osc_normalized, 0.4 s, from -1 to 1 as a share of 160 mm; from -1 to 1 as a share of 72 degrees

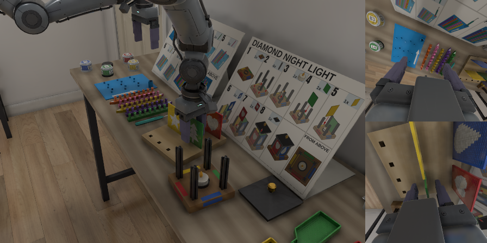R 485 -324 51, 0 0 -100, 100 0 0, 46. L 591 58 203, 0 0 -100, 0 -100 0, 94. Base. Camera -36 -915 592, 53 65 -54, 77 -63 0

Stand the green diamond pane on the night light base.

[-0.001, 0.001, -0.003, 0.000, 0.000, 0.000, 0.86, 0.000, 0.000, 0.000, 0.000, 0.000, 0.000, -1.00, 0.000, 0.000, 0.000]
